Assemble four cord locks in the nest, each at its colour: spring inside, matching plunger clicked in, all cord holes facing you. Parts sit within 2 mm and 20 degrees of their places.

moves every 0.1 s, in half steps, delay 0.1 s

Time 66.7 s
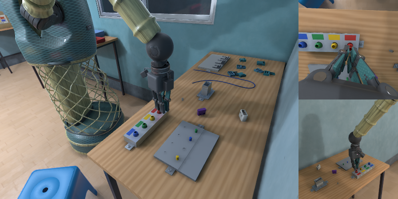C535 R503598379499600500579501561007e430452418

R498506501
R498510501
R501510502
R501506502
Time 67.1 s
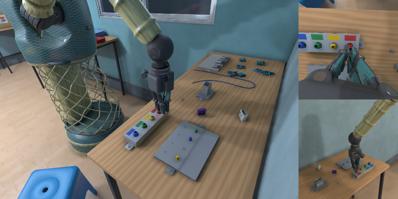C535 R503600379499600500579501561007e431453418

R501504502
R500504500
hold
hold
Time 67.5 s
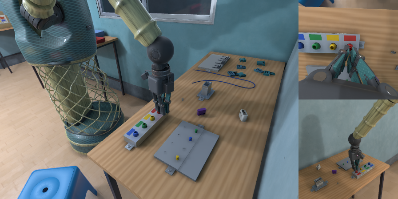C535 R503601379499600500579501561007e431454418

hold
hold
R499508503
R499514503
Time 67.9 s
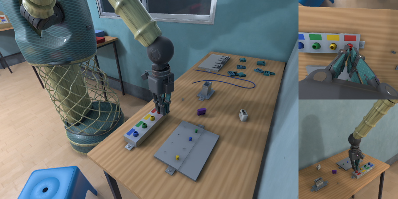C535 R503601379499600500579501561007e431454417

R498516501
R500518500
R500518500
hold
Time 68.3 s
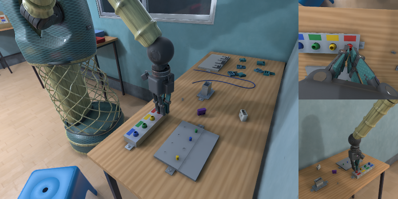C535 R503601379499600500579501561007e432454417

R498510501
R498504501
R498502501
hold
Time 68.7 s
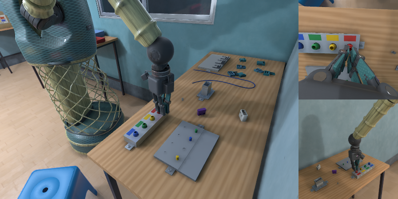C535 R503601379499600500579501561007e431454417

hold
R500502500500500500510
hold
hold
hold
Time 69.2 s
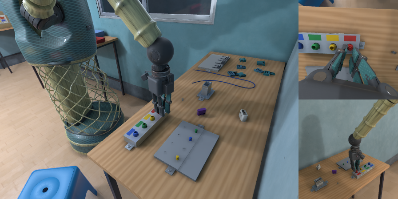C535 R503602379499600500579501561018e431454417

hold
hold
hold
R501482502
R500468500e486482502
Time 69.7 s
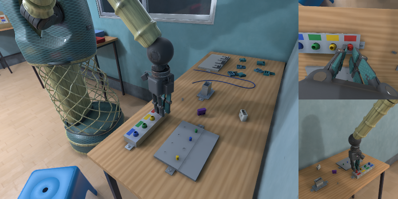C535 R503601379499600500579501561017e431454417

R500468489500508500500e489488500
R501478476501518502500e495498498
R506486457501524502500
R510490438500526500500
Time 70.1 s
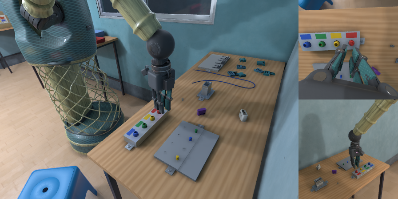C535 R503595376499600500584501554017e429452417

R510494423500528500500
R512496413498528501500
R516498407497528499500
R515500408499528498500
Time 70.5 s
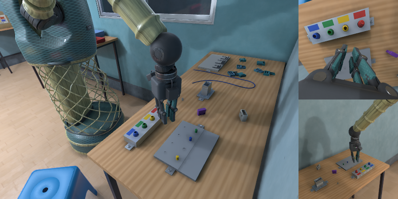C535 R506594358499600500594501535017e431458413

R512502407500528500500
R513504409498528501500
R513510415497528499500
R513514426497528499500
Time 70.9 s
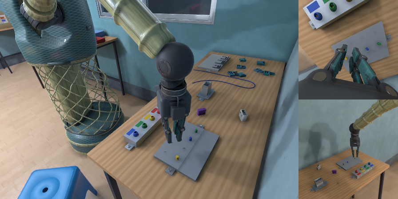C535 R509595338498600500599502514017e434471407

R508522441499524498500
R506532457499520498500
R504536477497512499500
R503534492498506501500
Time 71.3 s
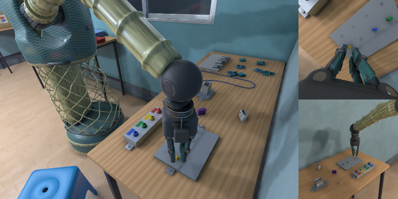C535 R510601326499600500600501497017e436486403

R502518499
hold
R499498503
hold
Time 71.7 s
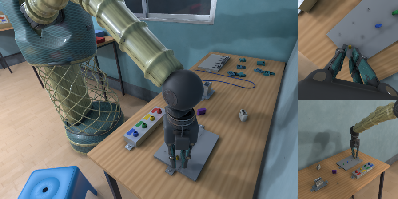C535 R511604325499600500600501496017e438491403

hold
hold
R500504500
R500508500
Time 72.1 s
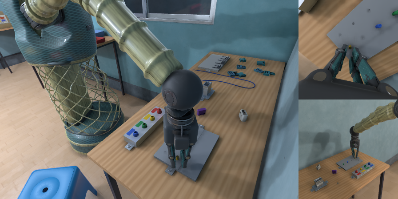C535 R511605325499600500600501496017e438490403

R501510502
R499508503
R499504503
hold
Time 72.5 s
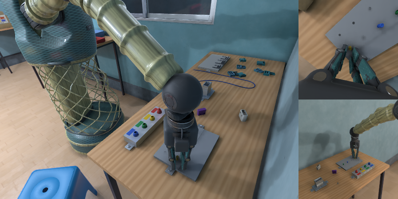C535 R511607325498600500600501496017e438492402

R500500500499498498482
hold
R501498502500500500500
R501498502
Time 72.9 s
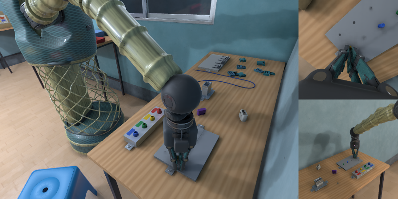C535 R511607325499600500600501497007e438492402

hold
hold
R499482503
R499464503500498500500
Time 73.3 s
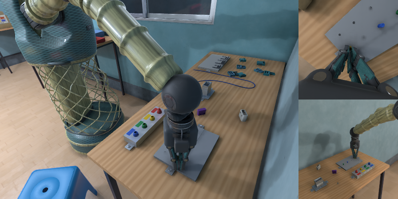C535 R511607325499600500600501496007e438492402

R497452510500490500500e485462500
R495452519500478500500
R491460532500468500500
R489470543500464500500
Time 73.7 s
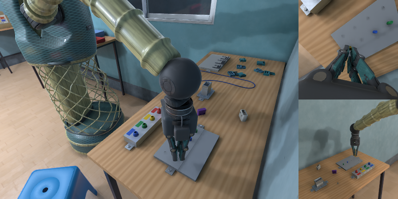C535 R510598328499600500600501508007e435484402

R486480555501462502500
R482488561501462502500
R479494565500462500500
R478496567500462500500
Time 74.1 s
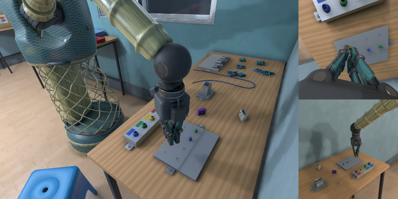C535 R507595339499600499593501536007e431471405

R478498567501464502500
R479498567501464502500
R479500567501462502500
R477500565502462499500
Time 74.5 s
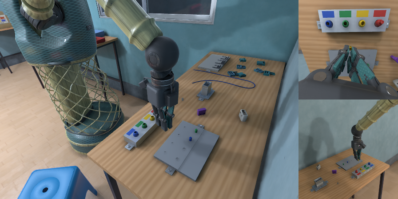C535 R502594354499600499580501560007e426461407

R478502563502462499500
R480504558501464502500e480478499
R486508546501468502500
R490512534500472500500
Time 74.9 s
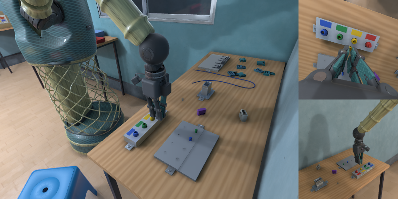C535 R497595367499600499560501580007e422454408

R493514520500484500500
R497512510500494500500
hold
R501502502
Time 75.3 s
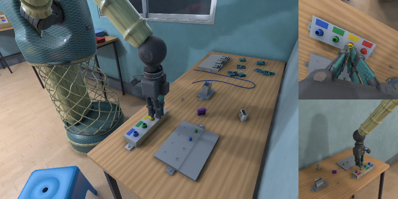C535 R496598370499600499551501586007e421454408

hold
hold
R500504500
R498510501
R499510503
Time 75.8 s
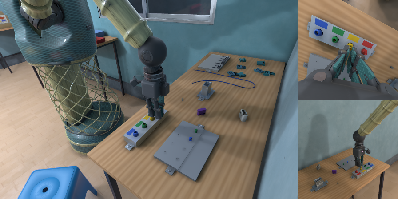C535 R496599370499600499551501586007e421454408

R501506502
R501504502
R501506502
hold
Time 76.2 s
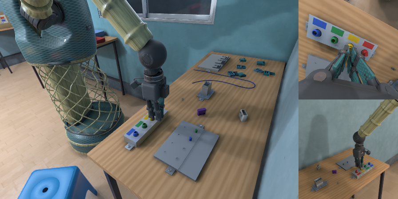C535 R496601371499600499551501586007e422455408

hold
R501508502
R501514502
R500516500
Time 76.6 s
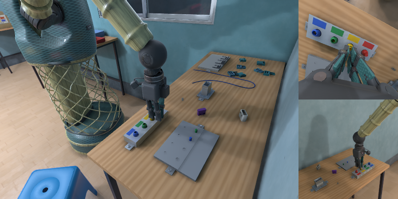C535 R496601371499600499551501586007e422456408

R500518500
R500518500
R500516500
R500510500
R498504501
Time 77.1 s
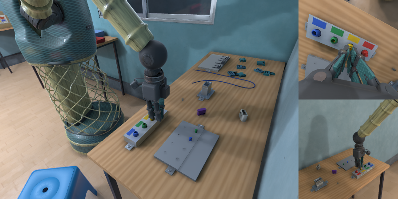C535 R496601371498600500551501586007e423456407

R501502502
R501502502
hold
hold
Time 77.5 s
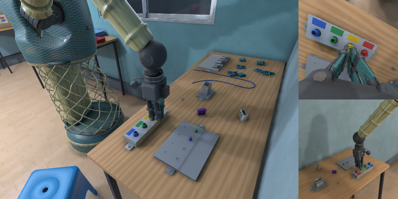C535 R496601371499600499551501586007e422456408

R498502501500500500510
hold
hold
hold
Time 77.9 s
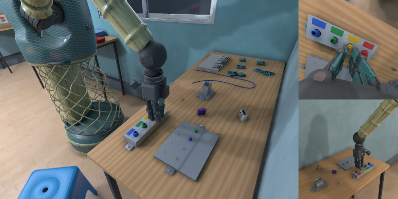C535 R496602371499600500551501586017e423456408

hold
hold
R501482502
R502468499
R510466498500498500500
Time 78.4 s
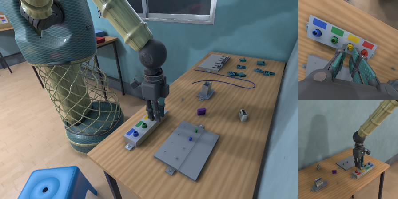C535 R496599371499600500551501586017e422455408

R523476493
R539486484500498500500
R554492478500498500500
R569492472500498500500
